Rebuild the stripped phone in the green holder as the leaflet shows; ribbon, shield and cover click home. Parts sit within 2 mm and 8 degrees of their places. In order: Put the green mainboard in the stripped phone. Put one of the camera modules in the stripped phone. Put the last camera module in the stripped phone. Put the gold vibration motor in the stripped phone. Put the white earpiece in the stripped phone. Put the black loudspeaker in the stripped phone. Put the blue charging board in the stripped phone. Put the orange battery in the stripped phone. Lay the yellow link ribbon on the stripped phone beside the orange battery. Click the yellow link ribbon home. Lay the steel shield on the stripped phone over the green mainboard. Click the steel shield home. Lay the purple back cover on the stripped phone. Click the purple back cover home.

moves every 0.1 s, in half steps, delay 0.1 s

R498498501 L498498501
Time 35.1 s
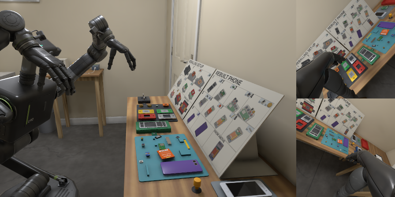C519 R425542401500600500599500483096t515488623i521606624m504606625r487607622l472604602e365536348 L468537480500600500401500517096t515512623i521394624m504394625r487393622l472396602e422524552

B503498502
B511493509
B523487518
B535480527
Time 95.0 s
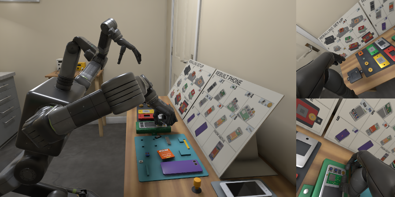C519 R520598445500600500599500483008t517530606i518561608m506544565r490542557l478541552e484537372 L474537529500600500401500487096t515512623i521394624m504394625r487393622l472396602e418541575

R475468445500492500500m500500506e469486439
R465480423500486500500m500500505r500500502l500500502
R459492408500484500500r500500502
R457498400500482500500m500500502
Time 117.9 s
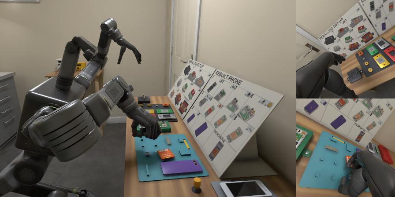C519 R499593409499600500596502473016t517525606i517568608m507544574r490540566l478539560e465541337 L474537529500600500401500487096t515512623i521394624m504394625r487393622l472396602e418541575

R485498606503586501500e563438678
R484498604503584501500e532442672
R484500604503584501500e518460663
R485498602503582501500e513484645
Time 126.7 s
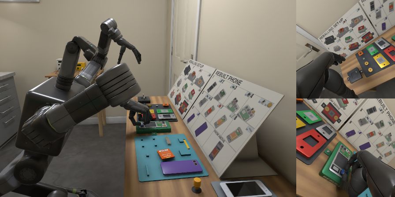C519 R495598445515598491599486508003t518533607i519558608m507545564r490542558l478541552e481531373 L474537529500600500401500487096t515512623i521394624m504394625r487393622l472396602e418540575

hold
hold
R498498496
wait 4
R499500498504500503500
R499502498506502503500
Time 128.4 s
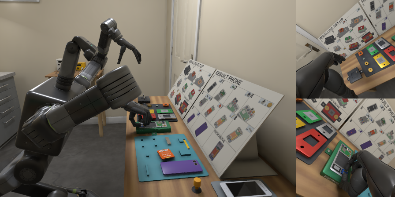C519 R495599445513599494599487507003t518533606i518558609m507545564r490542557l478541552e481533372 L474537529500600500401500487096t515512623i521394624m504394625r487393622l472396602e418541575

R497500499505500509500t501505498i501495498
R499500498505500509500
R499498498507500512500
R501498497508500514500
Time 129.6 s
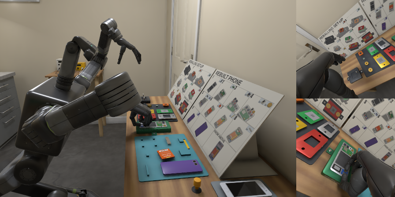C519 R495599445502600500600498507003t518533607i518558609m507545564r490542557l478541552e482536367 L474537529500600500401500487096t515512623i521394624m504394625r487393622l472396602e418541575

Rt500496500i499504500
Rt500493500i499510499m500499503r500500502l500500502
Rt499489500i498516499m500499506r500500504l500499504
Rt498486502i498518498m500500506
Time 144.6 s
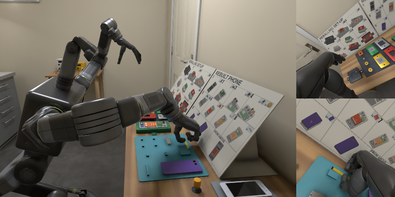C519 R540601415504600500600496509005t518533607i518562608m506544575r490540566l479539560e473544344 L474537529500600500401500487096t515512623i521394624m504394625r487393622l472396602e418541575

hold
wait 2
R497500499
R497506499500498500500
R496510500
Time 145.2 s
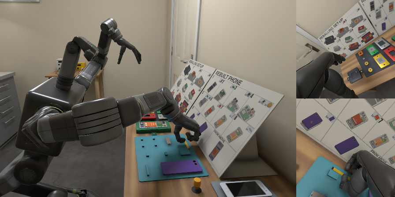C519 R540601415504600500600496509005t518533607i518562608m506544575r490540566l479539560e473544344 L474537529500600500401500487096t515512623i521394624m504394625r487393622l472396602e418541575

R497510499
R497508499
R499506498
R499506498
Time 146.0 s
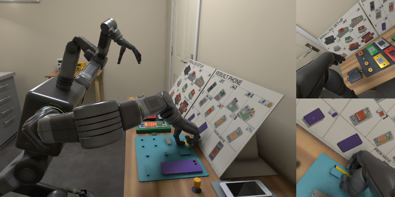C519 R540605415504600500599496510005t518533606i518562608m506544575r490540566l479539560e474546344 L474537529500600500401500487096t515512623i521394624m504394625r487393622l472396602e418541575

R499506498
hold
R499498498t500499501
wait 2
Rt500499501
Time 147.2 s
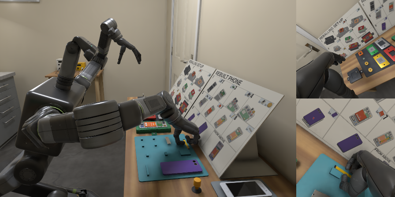C519 R540605415503600500599497510004t518533606i518560608m506544575r490540566l479539560e474546344 L474537529500600500401500487096t515512623i521394624m504394625r487393622l472396602e418541575

Ri500495500
hold
R499504498t500502500i500495500
R499504498t500499499i500499499m500500499r500500499
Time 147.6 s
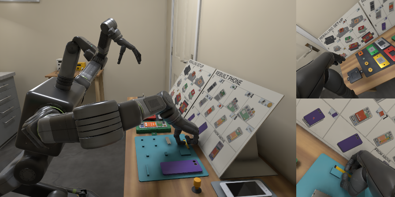C519 R540605415504600500599496510000t517536606i519555608m506544575r490540566l479539560e474546344 L474537529500600500401500487096t515512623i521394624m504394625r487393622l472396602e418541575

Rt501502498i501497498m500500497r500500497l500500498
Rt501503497l501500497
Rt501504498i501496498m500500497r500500497
Rm500500497r500500497l501501497
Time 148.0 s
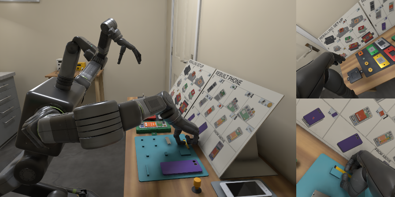C519 R540605415504600500599496510000t518535605i519554607m506544572r490540564l478539558e474546344 L474537529500600500401500487096t515512623i521394624m504394625r487393622l472396602e418541575

Rt500504499i500496499m500500497r500500497
hold
Rm500500497r500500497l500500498
hold
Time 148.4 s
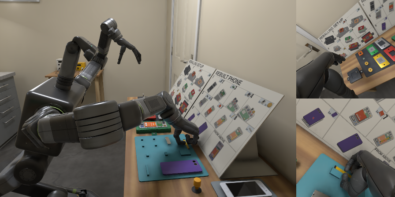C519 R540605415504600500599496510000t518535606i519554607m506544569r490540561l479540555e474546344 L474537529500600500401500487096t515512623i521394624m504394625r487393622l472396602e418541575

hold
R497500499m500500497r500501498l500501498
R497494499
R497482499
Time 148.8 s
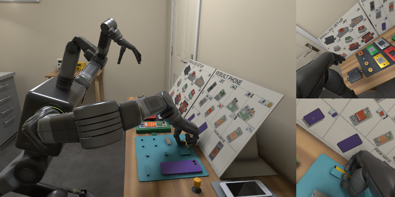C519 R540605415504600500599496510000t517535606i519554608m506544566r490541558l479540553e474546344 L474537529500600500401500487096t515512623i521394624m504394625r487393622l472396602e418541575

R496466502499502503500t501505498i501495498m500501498r500501498l500501499
R489446508500512504500
R478436519500526504500
R463448532501546502500r499502499l500500499
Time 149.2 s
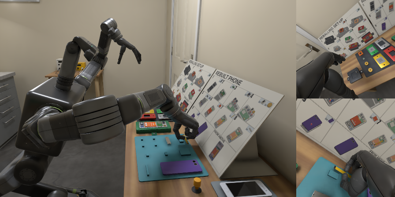C519 R539598416501600500600499504000t518535606i519554608m506545563r490542556l478542551e473543345 L474537529500600500401500487096t515512623i521394624m504394625r487393622l472396602e418541575

R451472543500562500500e520448574
R442490552500572500500e526448593
R440496553497574499500e527454604
R441498550497574499500e525464607
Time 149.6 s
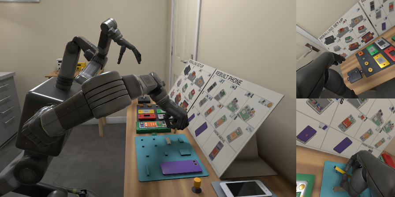C519 R529592425501600500593499463000t518535606i519554608m506545563r490543556l478542551e476534358 L474537529500600500401500487096t515512623i521394624m504394625r487393622l472396602e418541575

R442500548497572499500e521474609
R443500550499572498500e517482607
R441498550499574498500e513488602
R441498550497574499500
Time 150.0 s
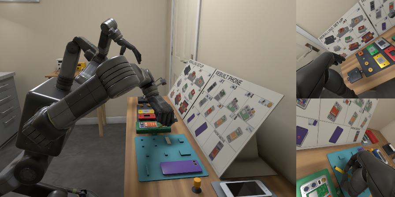C519 R517592435502600498563497422000t518535606i519554608m506545563r490543556l478542551e480527378 L474537529500600500401500487096t515512623i521394624m504394625r487393622l472396602e418541575

R442500548498570501500
R449506544498564501500e501502581
R456512536500556500500e491494571
R471520523500536500500e492496548
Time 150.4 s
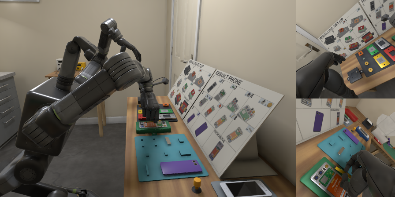C519 R506593444501600495521495402000t518535606i519554608m506545563r490543556l478542551e480527397 L474537529500600500401500487096t515512623i521394624m504394625r487393622l472396602e418540575

R484526509500518500500
R496518500
hold
hold
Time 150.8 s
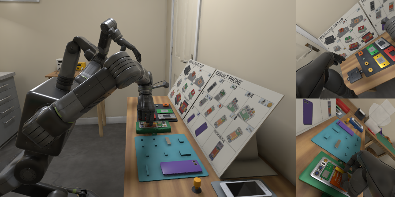C519 R503597446500600495508495400000t518535606i519554608m506545563r490543556l478542551e480527404 L474537529500600500401500487096t515512623i521394624m504394625r487393622l472396602e418540575

hold
R498500496
R500502496500502500500
R500504496
R498504496
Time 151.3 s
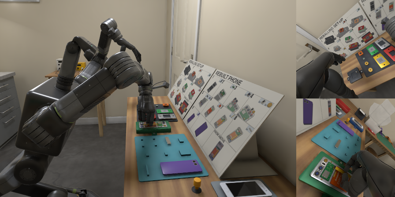C519 R503598446500600495508495400000t518535606i519554608m506545563r490543556l478542551e480527403 L474537529500600500401500487096t515512623i521394624m504394625r487393622l472396602e418540575

R497504499
hold
hold
hold
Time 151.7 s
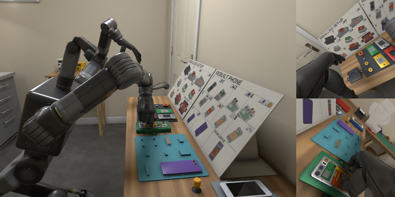C519 R503599446500600495508495400000t518535606i519554608m506545563r490543556l478542551e480528404 L474537529500600500401500487096t515512623i521394624m504394625r487393622l472396602e418540575

Rt500503499i500498499
R498498496t500499500i500499500
Ri500501500
Rt500498500i500502500
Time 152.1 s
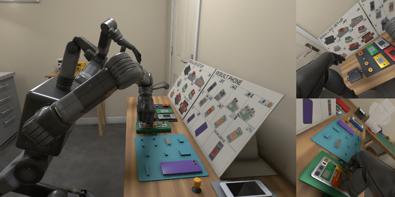C519 R503599446500600495508495400000t518535607i519554609m506545563r490543556l478542551e480528404 L474537529500600500401500487096t515512623i521394624m504394625r487393622l472396602e418540575

Rt500497500i500503500
Rt500495500i499508500m500499505r500498504l501499504
Rt500497500m500498507l500499503
Rt500499500i499505499m500498508r500498507l501498506
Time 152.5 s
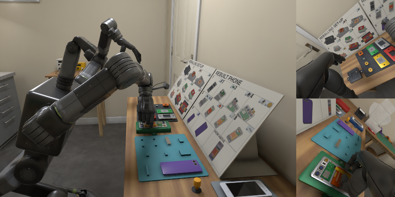C519 R503599446500600495508495400005t518531606i518559608m506544565r490542557l478541552e480528403 L474537529500600500401500487096t515512623i521394624m504394625r487393622l472396602e418540575

Rm500500506l500499503
Rm500501504r500500504
Rm500500502r500500502l500500502
Rm500500502r500500502l501500502
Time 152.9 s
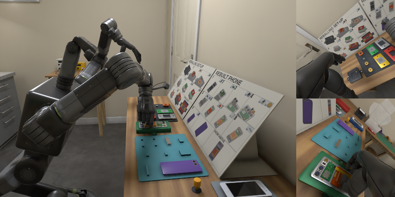C519 R503599446500600495508495400007t518531606i518563608m506543573r490541564l478539557e480528403 L474537529500600500401500487096t515512623i521394624m504394625r487393622l472396602e418540575

R499496498r500500502
Rl501500502
R499492498504498500500r500499501
R498486496509492500500
R498486496509480500500
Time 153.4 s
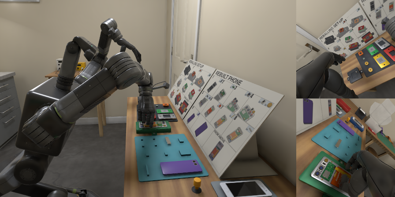C519 R503598446500600497509497400007t518531606i518563608m506543574r490541566l479539559e480527403 L474537529500600500401500487096t515512623i521394624m504394625r487393622l472396602e418540575

R498492496504462500500
R499498498500446500500
R500498500500434500500e494488472
R500498500500426500500
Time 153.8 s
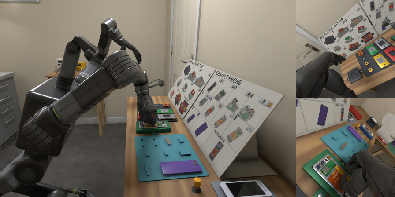C519 R504597446500600499536499407007t518531606i518563608m506543574r490540566l479539560e479526398 L474537529500600500401500487096t515512623i521394624m504394625r487393622l472396602e418540575

R499498498499422498500
R499500498499422498500
R501500497499420498500
R499498498499422498500e494504435
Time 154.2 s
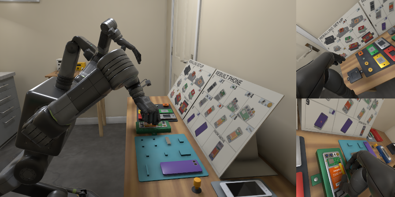C519 R504597446501600499579499439007t518531606i518563608m506543574r490540566l479539560e478524389 L474537529500600500401500487096t515512623i521394624m504394625r487393622l472396602e418540575

R499498498499422498500
R499498498501428497500
R499498498502436499500
R499498498502452499500
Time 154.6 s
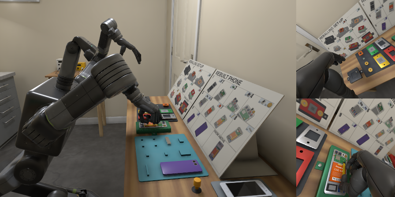C519 R504597446503600500599497486007t518531606i518563608m506543574r490540566l479539560e478526375 L474537529500600500401500487096t515512623i521394624m504394625r487393622l472396602e418541575

R499498498500464500500e495512466
R499500498500478500500
hold
hold
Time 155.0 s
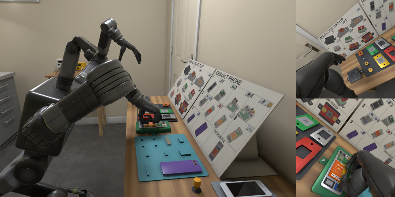C519 R504597446503600500600497509007t518531606i518563608m506543574r490540566l479539560e477528367 L474537529500600500401500487096t515512623i521394624m504394625r487393622l472396602e418541575

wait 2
R496502497500498500500
R496506497500494500500
R498508496
R499508498
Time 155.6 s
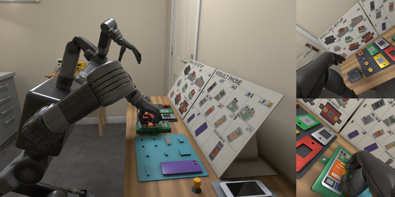C519 R504598446503600500599497511007t518531606i518563608m506543574r490540566l479539560e477529366 L474537529500600500401500487096t515512623i521394624m504394625r487393622l472396602e418541575

R499508498
R497512499
R497516499500500500500i500500501
R499518498
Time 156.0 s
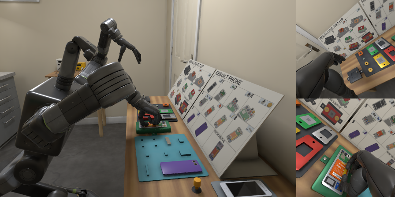C519 R504599446503600501599497512006t518532606i518562607m506543574r490540566l479539560e478530366 L473537529500600500401500487096t515512623i521394624m504394625r487393622l472396602e418541575

R499522498
R499500498500500500500t500499502
R499498498
hold
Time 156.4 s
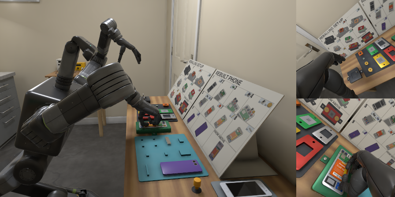C519 R504599446504600501599496512005t517532605i518562607m506543574r490540566l479539560e478530366 L473537529500600500401500488096t515512623i521394624m504394625r487393622l472396602e418541575

Rt500499502i499501502
hold
Rt501499502
hold
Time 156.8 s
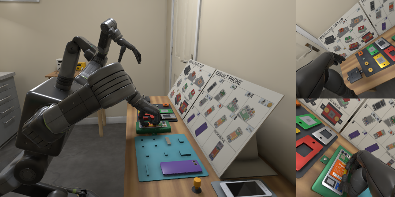C519 R504599446504600501599496512006t517532607i518562608m506543574r490540566l479539560e478530366 L474537529500600500401500487096t515512623i521394624m504394625r487393622l472396602e418541575

R496498497
R496492497t501498501i500502500
R498486496
R499482498500500500500t500499499i500500499
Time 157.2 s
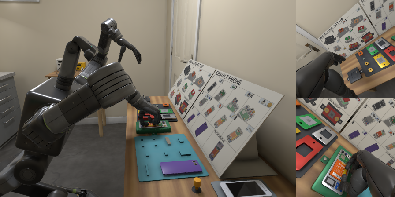C519 R504599446504600501599496512007t518531608i518563609m506543574r490540566l479539560e477530366 L474537529500600500401500487096t515512623i521394624m504394625r487393622l472396602e418541575

Rt499500499
Rt499501499
hold
hold
hold
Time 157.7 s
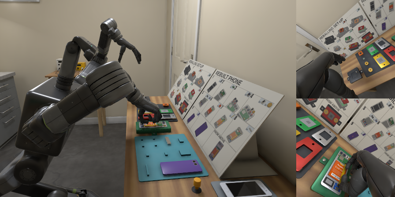C519 R504596446503600501599496512007t517531607i518563608m506543574r490540566l479539560e477529365 L474537529500600500401500487096t515512623i521394624m504394625r487393622l472396602e418541575

hold
R498498496
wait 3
R500486496499500503500t500499500
R502476492498500505500
R515474473
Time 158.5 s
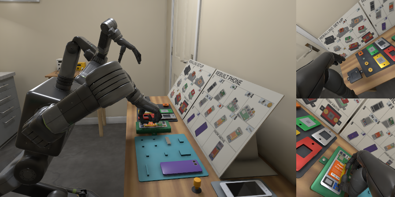C519 R504596446503600500599497512007t517531607i518563608m506543574r490540566l479539560e477529365 L474537529500600500401500487096t515512623i521394624m504394625r487393622l472396602e418541575

R529484452
R543492429
R550498416501500497500e474530423
R553500409e470530428
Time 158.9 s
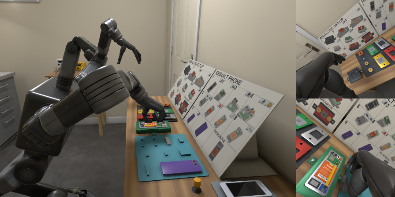C519 R510592438501600500599499512008t517530607i518563608m506543574r490540566l479539560e474532356 L474537529500600500401500487096t515512623i521394624m504394625r487393622l472396602e418541575

R551502415500500496500
R543516429500500496500
R530532447
R516536471
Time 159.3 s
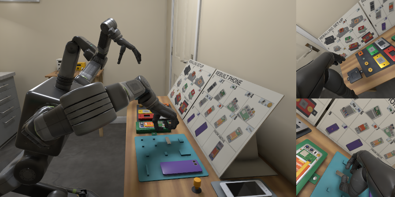C519 R520594422503600500599497512008t517530607i518563608m506543574r490540566l479539560e469538343 L474537529500600500401500487096t515512623i521394624m504394625r487393622l472396602e418541575

R505530488
R499516498
hold
hold
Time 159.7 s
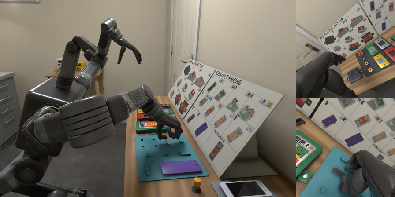C519 R523600418504600500599496512008t517530607i518563608m506543574r490540566l479539560e469542340 L474537529500600500401500487096t515512623i521394624m504394625r487393622l472396602e418541575

hold
hold
R498498501
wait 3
R497500499
R496504500
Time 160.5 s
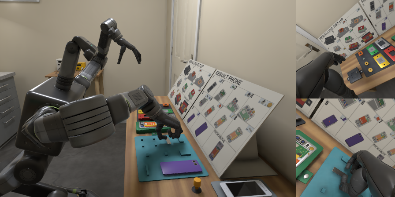C519 R523600418504600500599496512008t517530607i518563608m506543574r490540566l479539560e469542340 L474537529500600500401500487096t515512623i521394624m504394625r487393622l472396602e418541575

R496508500502498499500
R497510499
R499510498
R499506498
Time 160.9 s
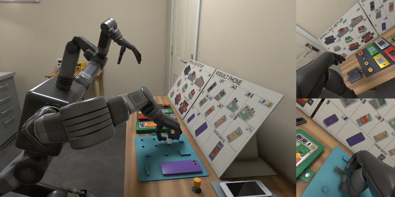C519 R522602418504600501599496513008t517530607i518563608m506543574r490540566l479539560e469543340 L474537529500600500401500487096t515512623i521394624m504394625r487393622l472396602e418541575

R497504499
hold
hold
hold
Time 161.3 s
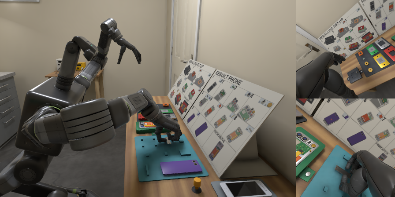C519 R522603418504600501599496513008t517530607i518563608m506543574r490540566l479539560e469544340 L474537529500600500401500487096t515512623i521394624m504394625r487393622l472396602e418541575

Rt501505500i501495500
hold
Rt500505500i500494500
Ri501494500
Rt500498499i500498499
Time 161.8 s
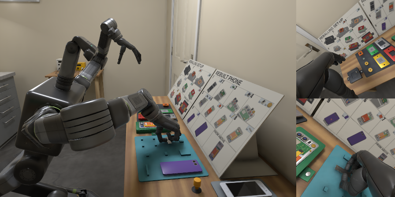C519 R522603418504600501599496513002t518534607i518559609m506543574r490540566l479539560e469544340 L474537529500600500401500487096t515512623i521394624m504394625r487393622l472396602e418541575

Rt500499498m500500498r500500498l500500498
Ri500499498m500500497r500500497
Rt500502499i500498499l500500497
Rm500500497r500501498
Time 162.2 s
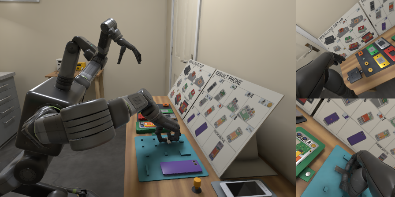C519 R522603418504600501599496513002t517533606i518557608m506543572r490540564l478539558e469544340 L474537529500600500401500487096t515512623i521394624m504394625r487393622l472396602e418541575

Rr500501498
hold
Rt500501500i500498499
hold
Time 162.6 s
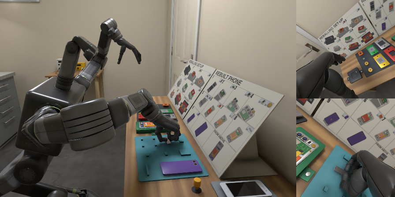C519 R522603418504600501599496513000t518535605i519556607m506543570r490541562l478539556e469544340 L474537529500600500401500487096t515512623i521394624m504394625r487393622l472396602e418541575

R500494500
R500484500t500501500i500499500l501501499
R498472501499500503500i500499500
R497458511499502503500m500501499e500474516
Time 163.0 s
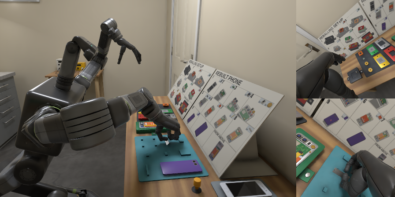C519 R522602418504600501599496513000t518536605i519555607m506543570r490541562l479540556e469544340 L474537529500600500401500487096t515512623i521394624m504394625r487393622l472396602e418541575

R495452521500502504500t500503501i500498501m500500505r500499505l500499504e504470523
R495468516499502503500t500504501i500497501e504478520
R497488506t500504501
Rt500504500r500500501
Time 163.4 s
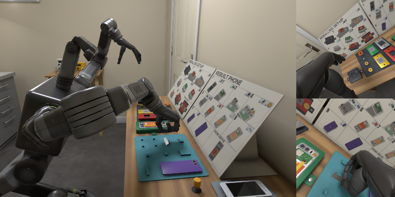C519 R522595421501600500599499512000t518539606i519553608m507543574r490540566l479539559e469539343 L474537529500600500401500487096t515512623i521394624m504394625r487393622l472396602e418541575

Rt500504500
Rt500500499
R497498499500508500500t499492503i499506502
R497498499500516500500t497481507i497519506
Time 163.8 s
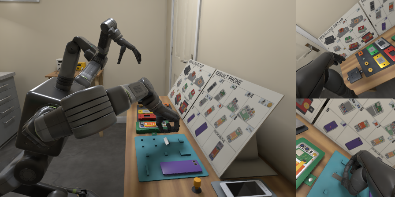C519 R522595421501600500599499511000t517540607i519553609m507543574r490540566l479539560e469539343 L474537529500600500401500487096t515512623i521394624m504394625r487393622l472396602e418541575

R497498499500526500500t496475507i496529506
R496498497500536500500t497478505i497525504
R496498497500546500500t500486501
R496498497500552500500
